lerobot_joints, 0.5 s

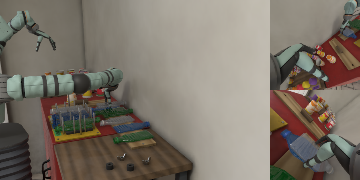R joints 92 34 -76 52 -81 70 111, 634 -43 45, 0 0 -100, 22 98 0, 48, tips 13 -2 105, 13 79 106, 5 37 60. L joints 116 93 -56 121 141 -118 98, 398 250 341, 0 0 -100, -100 0 0, 81, tips 13 10 103, 18 -89 104, 3 -90 105. Torso joints 222. Base. Camera -54 -1397 506, 52 82 -25, 84 -54 -2
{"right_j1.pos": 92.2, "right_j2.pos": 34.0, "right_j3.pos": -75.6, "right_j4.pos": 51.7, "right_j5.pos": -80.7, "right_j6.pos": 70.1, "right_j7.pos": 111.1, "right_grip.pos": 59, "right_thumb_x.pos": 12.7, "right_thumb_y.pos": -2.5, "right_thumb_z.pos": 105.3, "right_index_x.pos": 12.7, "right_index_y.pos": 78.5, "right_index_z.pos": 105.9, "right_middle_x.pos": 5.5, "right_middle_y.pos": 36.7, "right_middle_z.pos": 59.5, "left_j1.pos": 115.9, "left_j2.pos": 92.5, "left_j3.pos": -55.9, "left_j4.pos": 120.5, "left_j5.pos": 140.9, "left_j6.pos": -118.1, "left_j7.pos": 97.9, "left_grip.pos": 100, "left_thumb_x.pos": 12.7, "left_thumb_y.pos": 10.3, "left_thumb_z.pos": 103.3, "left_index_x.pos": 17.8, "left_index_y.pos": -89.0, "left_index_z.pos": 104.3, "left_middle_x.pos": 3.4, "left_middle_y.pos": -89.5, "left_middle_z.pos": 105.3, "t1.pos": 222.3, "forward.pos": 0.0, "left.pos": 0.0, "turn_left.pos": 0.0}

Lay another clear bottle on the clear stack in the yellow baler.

{"right_j1.pos": 100.5, "right_j2.pos": 42.0, "right_j3.pos": -75.2, "right_j4.pos": 63.0, "right_j5.pos": -81.0, "right_j6.pos": 75.4, "right_j7.pos": 119.1, "right_grip.pos": 40, "right_thumb_x.pos": 12.7, "right_thumb_y.pos": 4.2, "right_thumb_z.pos": 106.4, "right_index_x.pos": 12.8, "right_index_y.pos": 71.6, "right_index_z.pos": 106.8, "right_middle_x.pos": 5.5, "right_middle_y.pos": 36.7, "right_middle_z.pos": 54.9, "left_j1.pos": 115.9, "left_j2.pos": 92.5, "left_j3.pos": -55.9, "left_j4.pos": 120.6, "left_j5.pos": 141.0, "left_j6.pos": -118.2, "left_j7.pos": 98.0, "left_grip.pos": 100, "left_thumb_x.pos": 12.7, "left_thumb_y.pos": 10.3, "left_thumb_z.pos": 103.3, "left_index_x.pos": 17.8, "left_index_y.pos": -89.0, "left_index_z.pos": 104.3, "left_middle_x.pos": 3.4, "left_middle_y.pos": -89.5, "left_middle_z.pos": 105.3, "t1.pos": 222.3, "forward.pos": 0.0, "left.pos": -0.2, "turn_left.pos": 0.0}
